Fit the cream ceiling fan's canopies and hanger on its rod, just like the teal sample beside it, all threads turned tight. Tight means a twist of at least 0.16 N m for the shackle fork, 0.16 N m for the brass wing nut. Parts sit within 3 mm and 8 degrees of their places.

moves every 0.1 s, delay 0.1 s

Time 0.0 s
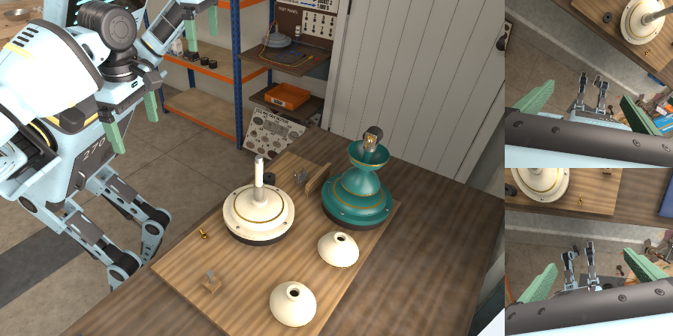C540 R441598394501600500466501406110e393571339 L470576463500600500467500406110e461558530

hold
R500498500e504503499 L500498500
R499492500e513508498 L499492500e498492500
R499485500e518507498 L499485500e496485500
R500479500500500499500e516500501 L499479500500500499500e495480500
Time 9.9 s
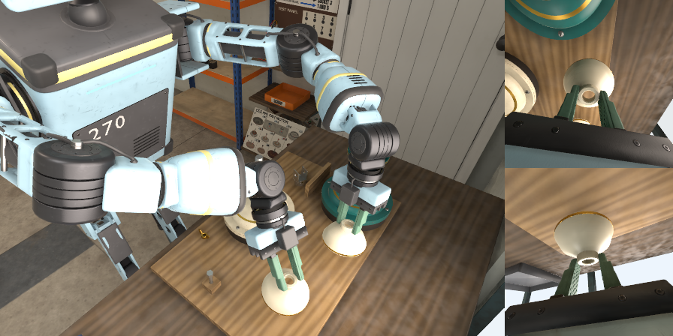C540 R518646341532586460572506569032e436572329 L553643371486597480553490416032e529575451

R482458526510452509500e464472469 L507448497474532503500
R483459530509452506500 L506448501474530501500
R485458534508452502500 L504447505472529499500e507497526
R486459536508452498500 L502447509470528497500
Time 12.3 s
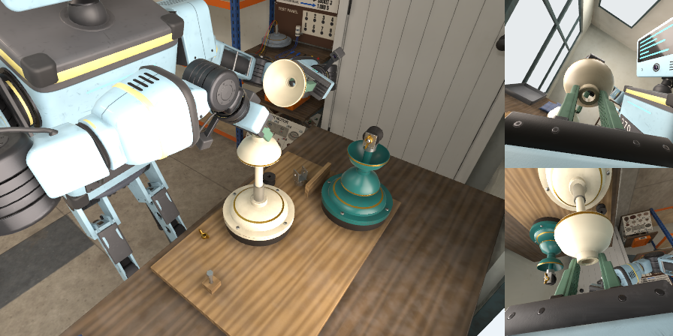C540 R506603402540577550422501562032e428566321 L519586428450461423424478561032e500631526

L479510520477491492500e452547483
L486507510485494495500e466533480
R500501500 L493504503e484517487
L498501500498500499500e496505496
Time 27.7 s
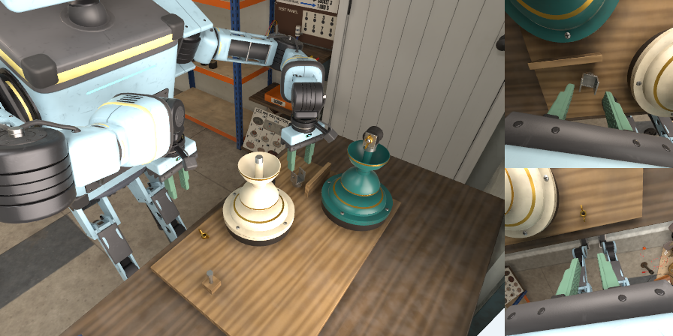C540 R456642397501600501439502421029e432566326 L533656434500600500415499447049e526603511

L500524500
L500519500
L500513500
L500506500
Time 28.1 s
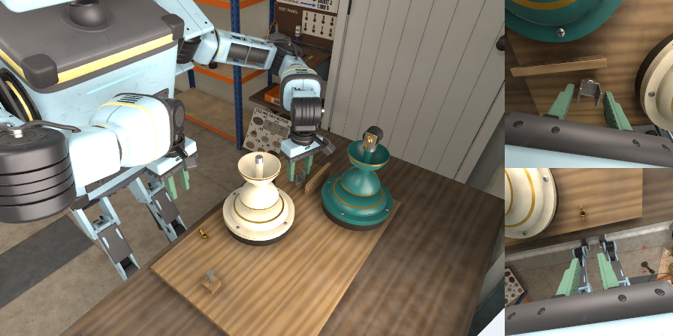C540 R456643397501600501438502421029e432566326 L533665434499600500415499447049e525606511

hold
hold
L500500500500500500460
L500500501500500500460
L500500501500500500460
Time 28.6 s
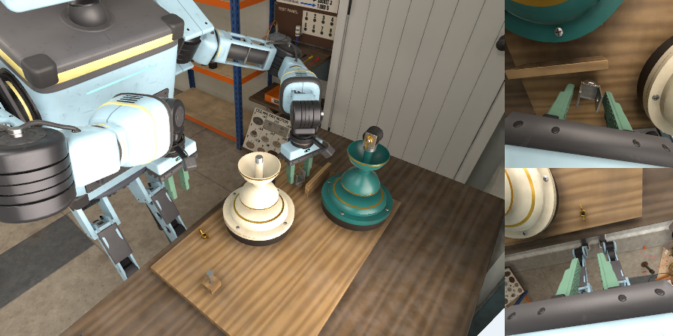C540 R456642397501600501438502421029e432566326 L533666434500600500415499447040e525606511

L500500500500500500466
hold
hold
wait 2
L500490500
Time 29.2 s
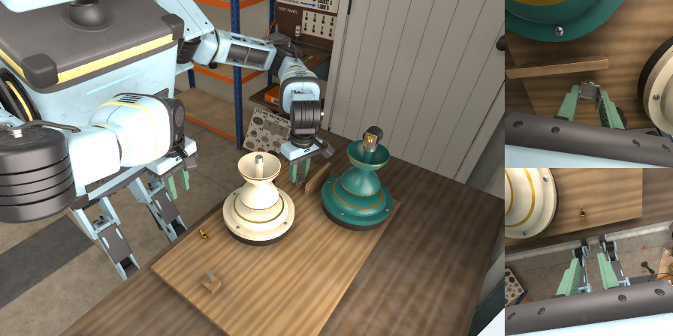C540 R456642397501600501438502421029e432566326 L533666434500600500415499447033e525606511

L500479500500499500500
L500467499500496500500
L499458498500494500500
L496452496500492500500
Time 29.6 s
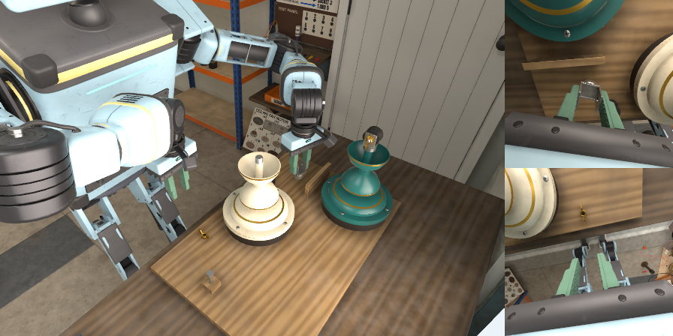C540 R456642397501600501438502421029e432566326 L533653434500600499418500443033e527602511

L492450493501491500500e508484489
L489451488501492500500
L486453483500492501500e511482477
L482457479500491501500e512474474
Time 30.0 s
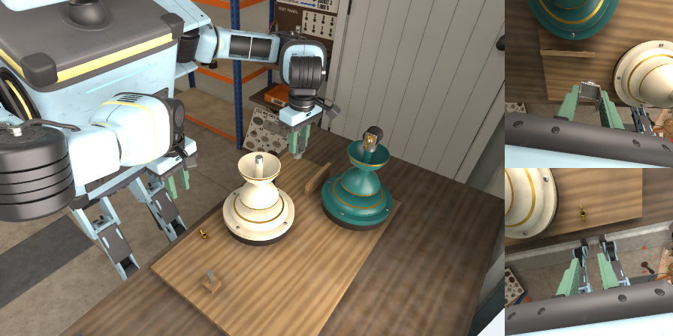C540 R456643397501600501438502421029e432565326 L528632429500600500426500433033e530596504

R500500500 L480458477500491500500e511466472
L477461474501491500500e510462469
L474466470500492501500e507460466
L472471467500495500500e504463463
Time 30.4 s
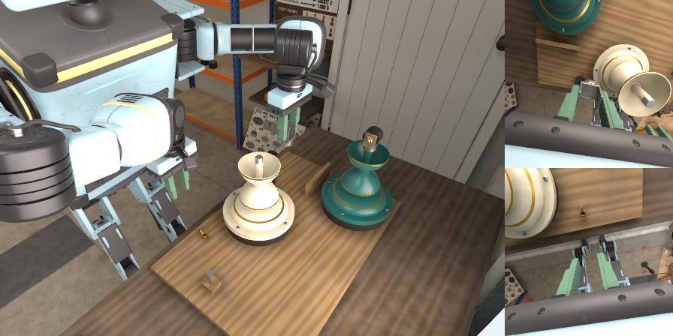C540 R456643397501600501438501421029e432566326 L518615418500600501436500423033e535580490

L471476465500498500500e500465461
L472486466e498476462
L475493470
L482502479
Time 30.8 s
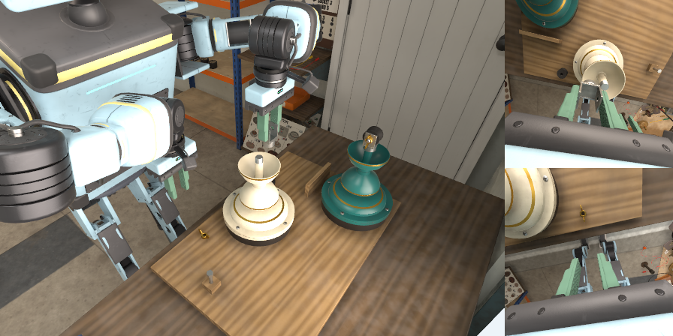C540 R456643397501600501438502421029e432566326 L506608404500600501437501422033e534569474

L489505487
L495504494
L499501498499499500500
hold
